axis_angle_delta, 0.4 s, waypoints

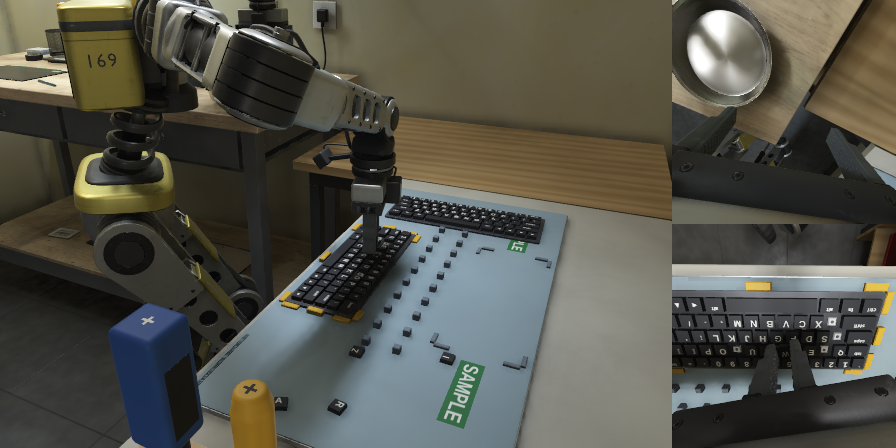R 304 -328 41, 0 0 -100, 51 86 0, 16. L 279 316 236, 0 0 -100, 87 -50 0, 110. Base. Camera -3 -1070 452, 29 86 -43, 95 -32 0

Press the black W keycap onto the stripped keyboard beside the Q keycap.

right position: 4.1 3.2 -0.6; rotation: -0.01 0.01 -1.00 13.7; gripper: 1.5
left position: 0.0 0.0 0.0
base: 0.0 0.0 0.0
